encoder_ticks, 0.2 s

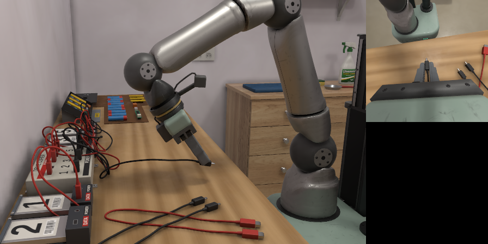R joints 1 13 17 105 7 94 17, 362 111 56, -55 3 -83, 5 100 0, 11. Torso joints 305. Camera 538 867 335, -17 -95 -25, -99 17 0
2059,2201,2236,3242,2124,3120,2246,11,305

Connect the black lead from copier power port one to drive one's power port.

2041,2180,2242,3206,2102,3077,2266,0,305
